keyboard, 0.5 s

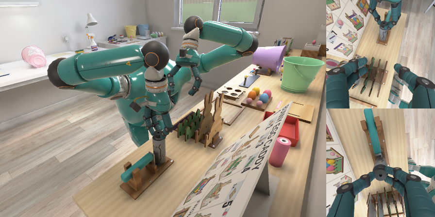R -22 342 445, 0 100 0, -65 0 76, 18, tips 0 -20 145, 12 17 147, -12 15 146. L 63 272 605, -20 86 -46, -90 3 44, 59, tips 0 39 145, 12 -37 146, -12 -37 146. Base. Camera 1261, -1 50 87, 100 3 0

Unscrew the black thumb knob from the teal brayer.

R> a1 s1 e22 z9 thumb 0 -16 4 index 0 15 4 middle 0 13 3
